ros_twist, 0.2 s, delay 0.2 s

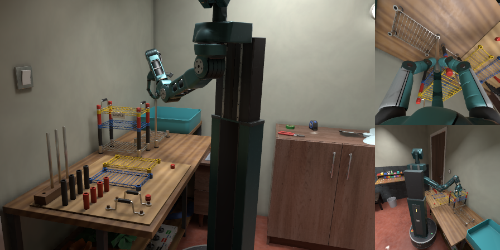R -51 -543 308, 0 0 -100, 79 61 0, 5, tips 0 -12 152, 9 5 152, -9 5 152. Base. Camera 1051 931 603, -66 -71 -24, -74 67 2

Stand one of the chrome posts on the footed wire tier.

twist: {linear: {x: -0.002, y: 0.006, z: -0.024}, angular: {x: 0.00, y: 0.00, z: 0.00}}
gripper: {position: 0.014}
thumb: {thumb_x: 0.000, thumb_y: 0.000, thumb_z: 0.000}
index: {index_x: 0.000, index_y: -0.005, index_z: 0.000}
middle: {middle_x: 0.000, middle_y: 0.000, middle_z: 0.000}
cmd_vel: {linear: {x: 0.000, y: 0.000}, angular: {z: 0.00}}
